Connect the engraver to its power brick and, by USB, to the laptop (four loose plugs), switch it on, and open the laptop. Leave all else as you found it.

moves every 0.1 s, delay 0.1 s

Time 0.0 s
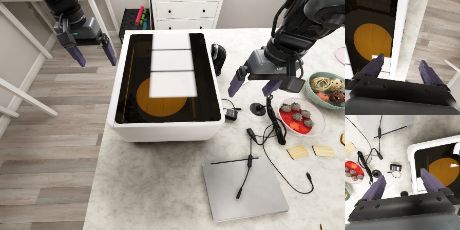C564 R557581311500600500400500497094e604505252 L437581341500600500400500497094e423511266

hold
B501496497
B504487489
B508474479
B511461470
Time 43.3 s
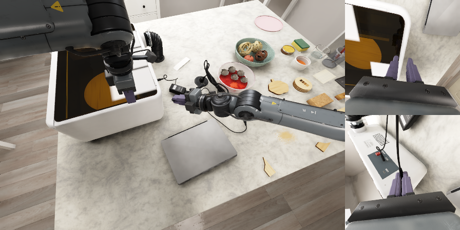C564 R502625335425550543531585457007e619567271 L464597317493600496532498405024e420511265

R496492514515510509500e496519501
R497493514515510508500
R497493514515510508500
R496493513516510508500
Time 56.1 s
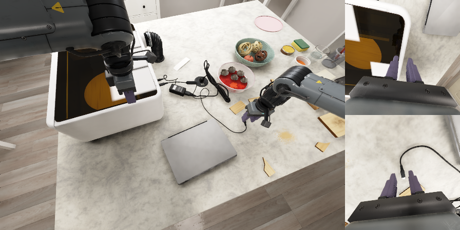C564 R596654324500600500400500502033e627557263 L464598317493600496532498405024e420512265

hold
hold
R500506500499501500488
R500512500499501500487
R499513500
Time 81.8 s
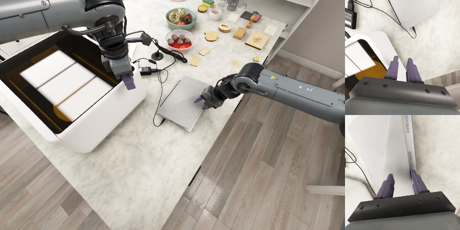C564 R536648342465591521577541452046e611562277 L463593328500600500532500405024e421512266

R504497499504500507500
R505502498507500510500
R503508498509500513500
R499507499509500516500e523518478
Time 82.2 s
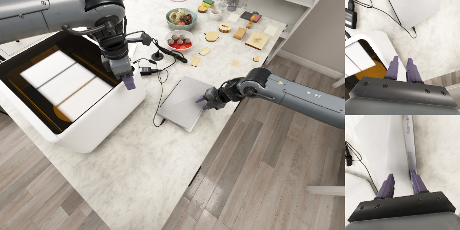C564 R537648342456586526573551455045e618565272 L463593328500600500532500405024e421512266

R496501502510500516500e518516481
R495495504509501514500e514513484
R494491504507501512500
R495483503506500509500
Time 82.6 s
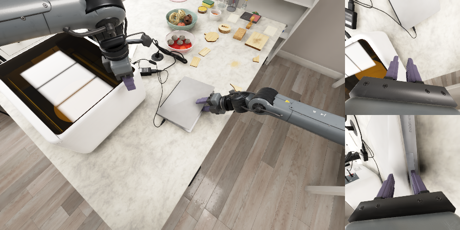C564 R536649342439570537559572463045e626573264 L463594328500600500532500405024e421513266

R494474504505500507500
R490463507503500505500
R486455510503500505500
R481454513503500505500
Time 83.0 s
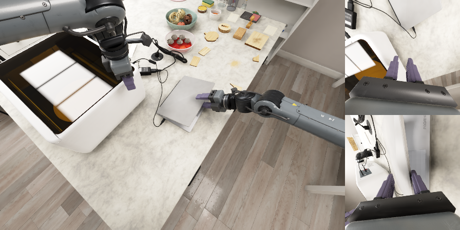C564 R533639344432561542551580468046e628572261 L463593328500600500532500405024e421512266

R478456514503500505500e493488509
R474459517504500505500e489487513
R471463519503500505500e485491516
R468469521503500505500
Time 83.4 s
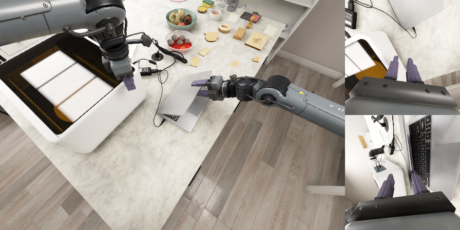C564 R525621350428554544546584472046e626568265 L463594328500600500532500405024e421513266

R465472522503500505500
R463478523503500505500
R461483524503500505500
R461489525503500505500
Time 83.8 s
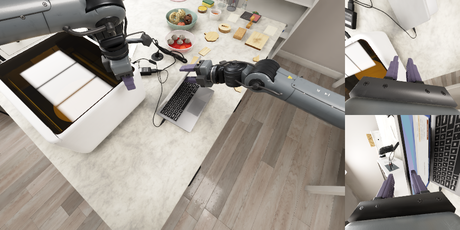C564 R510608359424546546539589475046e616566274 L463593328500600500532500405024e421512266

R460494525504500505500
R462500523503501504500e465507520
R466504521503501504500e467507517
R472505517503500504500
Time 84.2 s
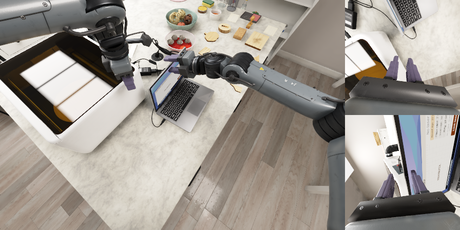C564 R493605369422539548533592479045e601569283 L463593328500600500532500405024e421512266

R479507513502500503500
R485505510
R492504506501501501500
R505497497
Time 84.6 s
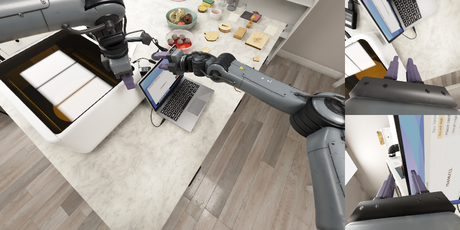C564 R483607375420535549530594482045e591572287 L463592328500600500532500405024e421512266

R519490488500500501509
R529488483
R533490480500500500517
R534492478
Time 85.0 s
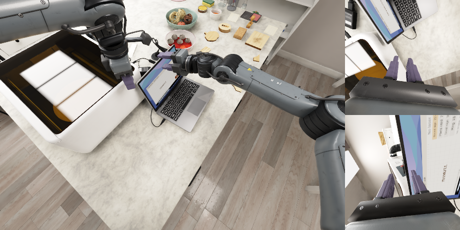C564 R488604372420533550528594482045e599571284 L463592328500600500532500405024e421512266

R534492478500499500525
R534491479e533491477
R532491481
R519495488
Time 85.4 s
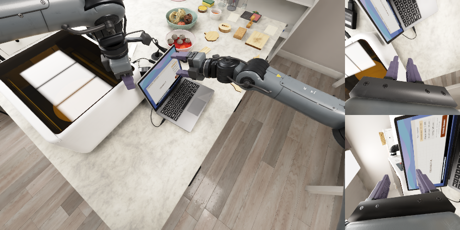C564 R505600362420533550529594482070e615568275 L463593328500600500532500405024e421512266

R505500495
hold
R500500501
hold
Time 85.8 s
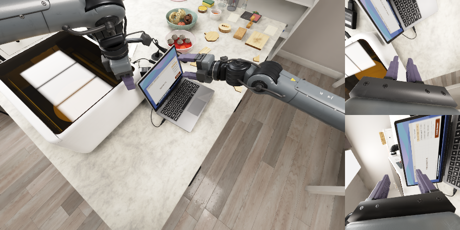C564 R510599359420533549528594483070e619568271 L463593328500600500532500405024e421512266

hold
hold
hold
hold
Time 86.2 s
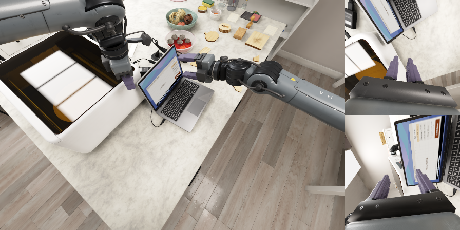C564 R510599359420533549529594483070e619568271 L463593328500600500532500405024e421512266

hold
hold
hold
hold
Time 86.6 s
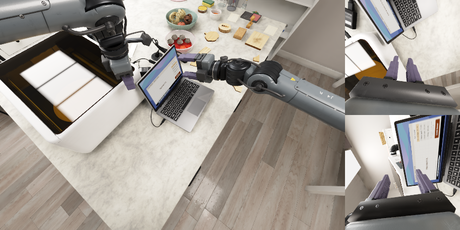C564 R510599359420533549529594483070e619568271 L463593328500600500532500405024e421512266

done
